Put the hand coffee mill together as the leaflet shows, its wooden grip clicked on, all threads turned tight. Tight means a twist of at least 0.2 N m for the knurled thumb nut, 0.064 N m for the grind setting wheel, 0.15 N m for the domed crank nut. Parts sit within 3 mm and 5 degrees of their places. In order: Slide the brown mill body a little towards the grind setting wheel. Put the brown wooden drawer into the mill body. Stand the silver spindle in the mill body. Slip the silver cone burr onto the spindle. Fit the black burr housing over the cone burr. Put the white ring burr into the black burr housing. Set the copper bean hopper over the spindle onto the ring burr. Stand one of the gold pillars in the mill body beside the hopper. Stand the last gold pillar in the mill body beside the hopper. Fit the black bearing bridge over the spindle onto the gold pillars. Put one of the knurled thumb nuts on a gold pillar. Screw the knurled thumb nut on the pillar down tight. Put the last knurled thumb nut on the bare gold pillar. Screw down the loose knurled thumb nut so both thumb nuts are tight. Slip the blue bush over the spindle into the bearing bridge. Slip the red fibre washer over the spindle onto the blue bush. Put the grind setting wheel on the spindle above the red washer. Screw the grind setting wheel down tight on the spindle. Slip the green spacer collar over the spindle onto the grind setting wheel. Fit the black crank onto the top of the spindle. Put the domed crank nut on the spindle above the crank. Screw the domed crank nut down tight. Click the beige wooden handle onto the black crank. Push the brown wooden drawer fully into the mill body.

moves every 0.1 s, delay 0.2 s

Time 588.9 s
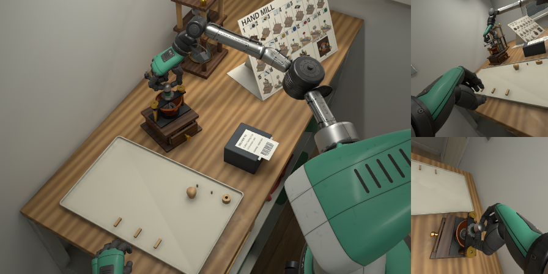C551 R467742493499600500403499474010t518529606i518565606m507544566r491540558l479540553e566713476 L447759364514583553521550416016t515468624i521438625m504438625r487437622l472435609e500756263

R499517501500516499500
R499518501499516498500i506473484m500501499r500501499l500501499
R499519501499516498500
R498519501500516498500
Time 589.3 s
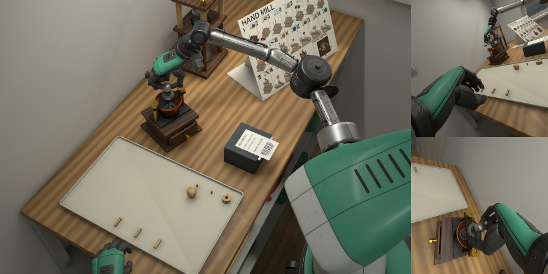C551 R467742493498600500400498496010t517529605i518565606m507544564r490541557l478541551e570714477 L448759364514583553521550416016t515468624i521438625m504438625r487437622l472435609e500756263

R498520501500516498500r500502499
R498521501500517498500
R499521502500517498500
R499521502499516498500
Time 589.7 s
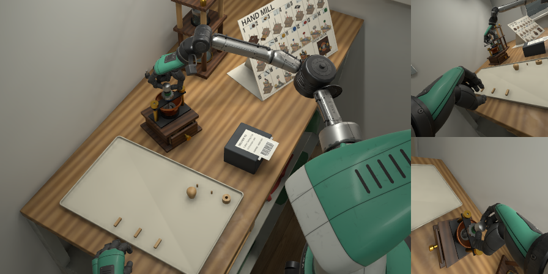C551 R467742493498600500402498519011t517529605i518566606m507545563r490543556l478542551e572714478 L448759363514583553521550416016t515468624i521438625m504438625r487437622l472435609e500756263

R498521502499516497500
R498522502499517497500
R498522502500517497500
R498522502500516497500
